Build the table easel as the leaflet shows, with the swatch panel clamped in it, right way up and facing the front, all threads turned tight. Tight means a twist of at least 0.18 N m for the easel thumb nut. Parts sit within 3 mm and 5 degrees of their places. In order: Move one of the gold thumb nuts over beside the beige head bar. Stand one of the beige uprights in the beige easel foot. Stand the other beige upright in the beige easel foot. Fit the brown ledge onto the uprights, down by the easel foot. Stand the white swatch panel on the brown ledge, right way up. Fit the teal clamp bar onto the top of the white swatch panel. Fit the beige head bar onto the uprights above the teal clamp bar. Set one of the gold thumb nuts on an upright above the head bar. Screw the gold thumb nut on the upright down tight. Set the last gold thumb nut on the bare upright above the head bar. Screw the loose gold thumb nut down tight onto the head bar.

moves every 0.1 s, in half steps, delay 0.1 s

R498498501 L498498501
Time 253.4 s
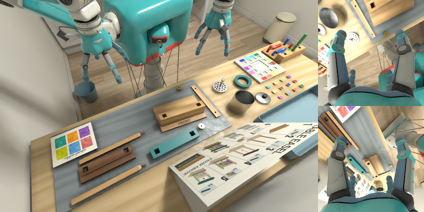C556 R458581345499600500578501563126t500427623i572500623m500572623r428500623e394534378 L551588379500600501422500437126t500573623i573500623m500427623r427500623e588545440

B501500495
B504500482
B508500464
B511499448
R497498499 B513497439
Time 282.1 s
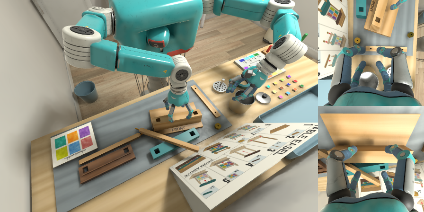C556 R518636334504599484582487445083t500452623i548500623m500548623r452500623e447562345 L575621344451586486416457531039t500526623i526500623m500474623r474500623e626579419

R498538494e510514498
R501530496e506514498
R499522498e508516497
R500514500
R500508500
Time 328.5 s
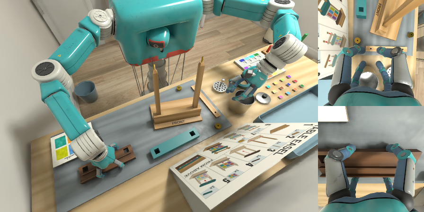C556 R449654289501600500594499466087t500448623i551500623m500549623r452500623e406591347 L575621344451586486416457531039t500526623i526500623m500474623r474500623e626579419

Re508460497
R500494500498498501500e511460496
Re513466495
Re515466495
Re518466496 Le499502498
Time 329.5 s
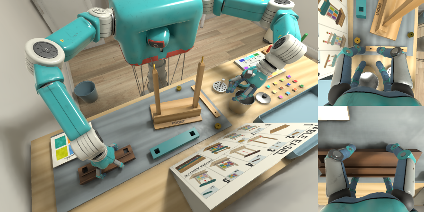C556 R448654289501600500594499467087t500448623i551500623m500549623r452500623e413571345 L575621344451586487416456531039t500526623i526500623m500474623r474500623e626580419

Re525474499
R498494501
R498496501
hold
hold
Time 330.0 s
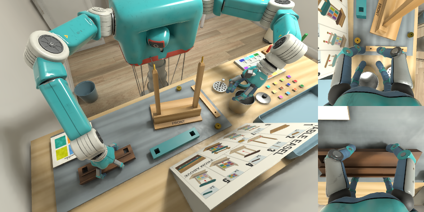C556 R448654289501600500594499467087t500448623i551500623m500549623r452500623e418566345 L575621344451586486416457531039t500526623i526500623m500474623r474500623e626579419

Rm501458487
R501490502m501458487
R501478502m501458487e489498504
R501458502m501458487
R502436506m502458487
R521420516497502499500m502458487
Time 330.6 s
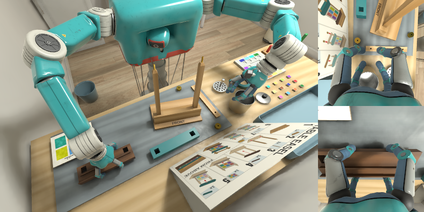C556 R448650289501600500594499467087t500448623i551500623m500549623r452500623e416565346 L575621344451586487416457531039t500526623i526500623m500474623r474500623e626580419

R544414533496504499500m502458487
R563414545496506499500m502458487
R572418552495508498500m502458487e512438521
R576420557495508498500m502458487e519438523
R578420557495508498500m502458487e521446522
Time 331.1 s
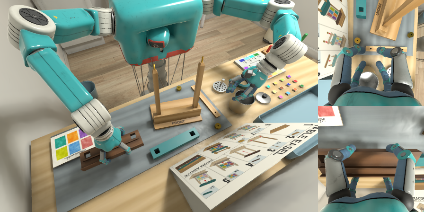C556 R461629298502600496593497463087t500448623i551500623m500549623r452500623e415551351 L575621344451586487416456531039t500526623i526500623m500474623r474500623e626579419

R578420557495508498500m502458487e525452521
R578418557495506498500i457501489m502458487e530450523
R576418557497506497500i457501489m502458487e534452524
R576420557495508498500i457501489m502458487e539454524
R576420557495508498500i457501489m502458488r541501488e543456525
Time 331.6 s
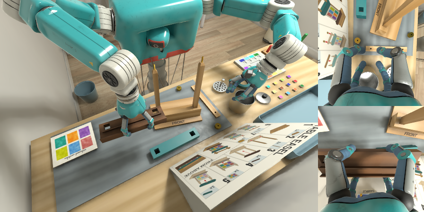C556 R482608313503600491590493457087t500448623i551500623m500549623r452500623e423536357 L575621344451586487416457531039t500526623i526500623m500474623r474500623e626579419

R578418557495506498500m502458487e546458528
R576418557495506498500m502458487e549462529
R576420557495508498500i457501489m502458487e552464532
R576420557495508498500i457501489m502459487e557466535
R576420557495508498500i457501489m502459487e560468536
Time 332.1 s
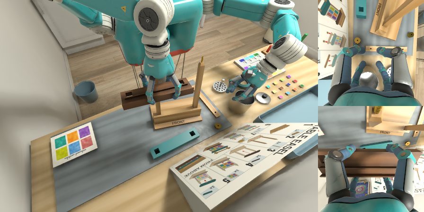C556 R502587328504599486586490451087t500448623i551500623m500549623r452500623e435525365 L575621344451586487416457531039t500526623i526500623m500474623r474500623e626579419

R576424557495506498500i457501489m502459487e560474538
R574434556495506498500i457501489m502459487e562480537
R557460541497506499500i457501489m502459487e550490527
R528494518i457501489m502459487
R507512502i457501489m502459487
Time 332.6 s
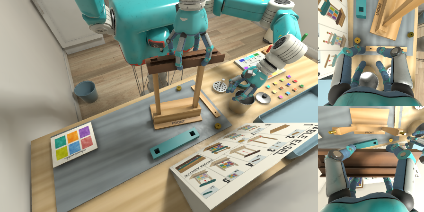C556 R522570342504598482583486446087t500448623i551500623m500548623r452500623e451519375 L575621344451586486416457531039t500526623i526500623m500474623r474500623e626579419

R497508499i457501489m503459487r541501487
R499500503i457501489m503459487r541501487
Ri457501489m503459487r541501487
Ri457501489m503459487
R498498505i457501489m503459487r541501487
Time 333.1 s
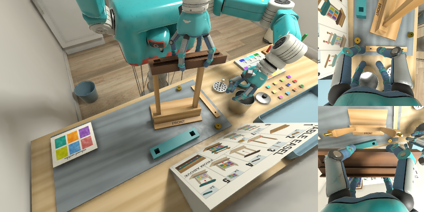C556 R523572342504598482583486446087t500448623i551500623m500548623r452500623e452519374 L575621344451586486416457531039t500526623i526500623m500474623r474500623e626579419

R496502512i457501489m503459487r541501487
R492506524i457501489m503459487r541501487
R488512536i457501489m503459487r541501487
R488516538i457501489m503459487r541501487
R490520531i457501489m503459487r541501487
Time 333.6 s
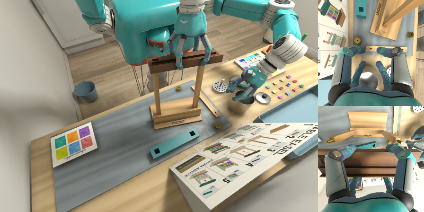C556 R521575346504598482583486446087t500448623i551500623m500548623r452500623e449518375 L575621344451586487416457531039t500526623i526500623m500474623r474500623e626579419

R492526520i457501489m503459487r541501487e494494506
R496530508i457501489m503459487r541501487
R500530500i457501489m503459487r541501487
R501528496i457501489m503459487r541501487
R501524496i457501489m503459487r541501487
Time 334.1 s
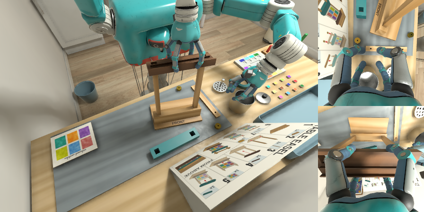C556 R520582350504598482583486445087t500448623i551500623m500548623r452500623e448518376 L575621344451586486416457531039t500526623i526500623m500474623r474500623e626579419

R501516497i457501489m503459487r541501487
R500508500i457501489m503459487r541501487
Ri457501489m503459487r541501487
Ri457501489m503459487r541501487
Ri457501489m503459487r541501487
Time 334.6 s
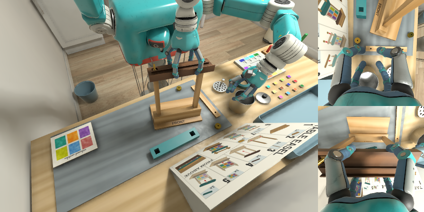C556 R520587349504598482583486445087t500448623i551500623m500548623r452500623e449519374 L575621344451586487416457531039t500526623i526500623m500474623r474500623e626579419

Ri457501489m503459487r541501487
R500504500i457501489m504459487r541501487
R499518498i457501489m504459487r541501487
R501540496498500501500i457501489m504459487r541501487
R501562491i457501489m504459487r541501488e517514488
R504576488i457501489m504459487r541501488e522520484
R503582486i457501489m504459487r541501488e524526478
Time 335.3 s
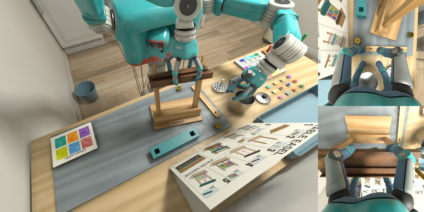C556 R520596348504598481583486446087t500448623i551500623m500548623r452500623e451521372 L575621344451586486416457531039t500526623i526500623m500474623r474500623e626579419

R502582487i457501489m504459487r541501488e525530476
R502582487i457501489m504459487r541501488e526532478
R502582487i457501489m504459487r540501488e528536477
R502582487i457501489m504459487r540501488e530538478
R502576487i457501489m504459487r540501488e531538480
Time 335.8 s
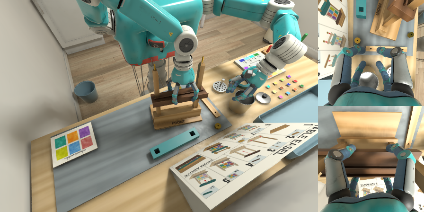C556 R521619343504598482583486445087t500448623i551500623m500548623r452500623e458530365 L575621344451586487416457531039t500526623i526500623m500474623r474500623e626580419

R502568489i457501489m504459487r540501488e527536482
R504554492i457501489m504459487r540501488e523530487
R501538496i457501489m504459487r540501488
R499524498i457501489m504459487r540501488
R500514500i457501489m504459487r540501488
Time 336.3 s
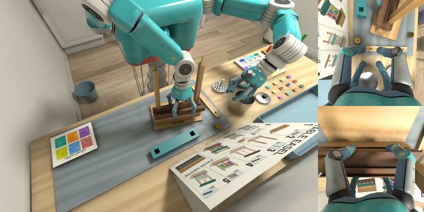C556 R522637340504598482582486445087t500448623i551500623m500549623r452500623e465539361 L575621344451586487416457531039t500526623i526500623m500474623r474500623e626579419

R500508500i457501489m504459487r540501488
R499502503500498500500i457501489m504459487r540501488
Ri457501489m504459487r540501488
Ri456501488m504459487r540501488
Ri456501488m504459487r540501488
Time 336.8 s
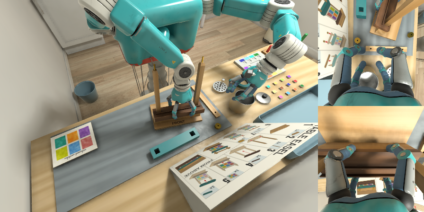C556 R522639340504598482582486445087t500448623i551500623m500549623r452500623e466540360 L575621344451586486416457531039t500526623i526500623m500474623r474500623e626579419

Rt500515499i477501498m502478497r522501497
Rt500499500i500500501m500500501r501500500
Rt500499500i501500500m500501500r499500500
Rt500498500i502500500m500502500r498500500
Rt500497500i503500500m500503500r497500500
Rt500494500i507500500m500508500r491500500
Rt500487500i515500500m500516500r483500500
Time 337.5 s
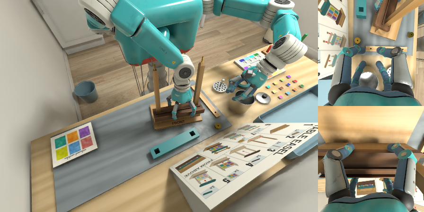C556 R522639340504598482583486445095t500444623i554500623m500553623r448500623e466540360 L575621344451586487416457531039t500526623i526500623m500474623r474500623e626579419

Rt500490500i510500500m500516499
R500496500m500508499r492500499
Rm500501499
Rt500501500m500498500r501500500
hold
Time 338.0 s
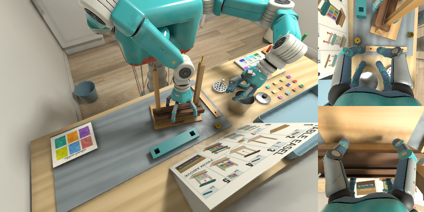C556 R522639340504598482583486446121t500433623i566500624m500567623r433500623e466540360 L575621344451586487416457531039t500526623i526500623m500474623r474500623e626579419

hold
hold
R499486503t500496500i504500500m500504500r496500500
R498472505t500493500i507500500m500506500r494500500
R498450507t500494500r494500500
R499436503m500503500r497500500
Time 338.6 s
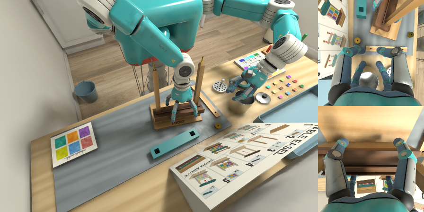C556 R522637340504598482583486446126t500430623i570500623m500570623r430500623e465539361 L575621344451586487416457531039t500526623i526500623m500474623r474500623e626579419

R505440473e482486502
R510452439
R506462417500502500500
R493470409
R460476414502504499500e470522475
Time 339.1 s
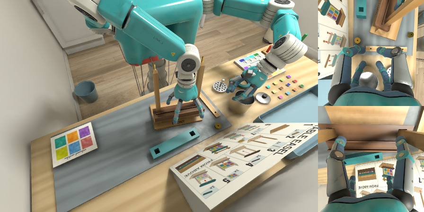C556 R523623329504598482583486445126t500427623i573500623m500573623r427500623e460538359 L575621344451586486416457531039t500526623i526500623m500474623r474500623e626579419

R430480423504506501500e452510479
R409484431504508501500
R400488436504508501500
R395490440503508501500e431506487
R392494448504510501500e433504492
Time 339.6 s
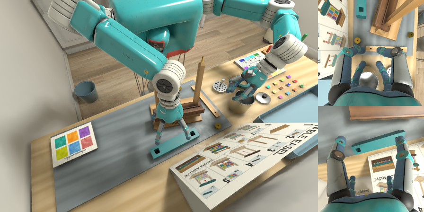C556 R505619308504599485580488441126t500427623i573500623m500573623r427500623e446542353 L575621344451586486416457531039t500526623i526500623m500474623r474500623e626579419

R389498459504510501500e424512491
R386504467504510501500e416522490
R384512474504508501500e418520498
R383514483505508502500e425514506
R385518493505510502500e422518509
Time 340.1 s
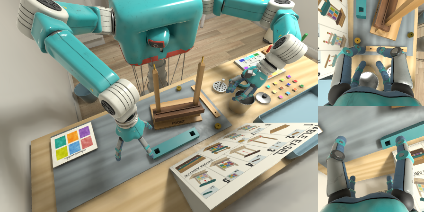C556 R475620297503599489574491434126t500427623i573500623m500573623r427500623e425546351 L575621344451586487416457531039t500526623i526500623m500474623r474500623e626579419

R385520499506510500500e417526511
R383526506506508500500e420524519
R384528514504508501500e426516525
R389530523504508501500e423524528
R389534530505508502500e422530532
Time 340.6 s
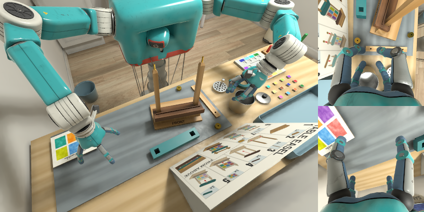C556 R444627297501600494569495427126t500427623i573500623m500573623r427500623e403551356 L575621344451586487416456531039t500526623i526500623m500474623r474500623e626580419

R391538533505510502500e430526536
R395538538504508501500e438518540
R399538543504508501500e437524544
R403538544504508501500e442528545
R425530534504506501500
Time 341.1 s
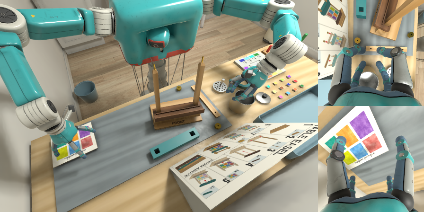C556 R415638306500600499563499422126t500427623i573500623m500573623r427500623e384558366 L575621344451586487416456531039t500526623i526500623m500474623r474500623e626579419

R452518522
R477506513
hold
hold
hold
